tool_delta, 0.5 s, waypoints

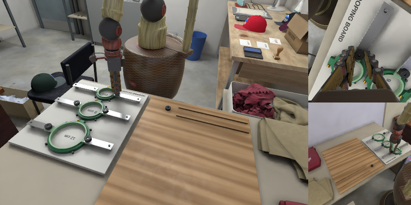R -153 498 679, 0 100 0, 25 0 -97, 23. Base. Camera 559, 3 64 77, 100 -4 0

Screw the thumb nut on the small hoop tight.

R500500500500500631498 B501501500
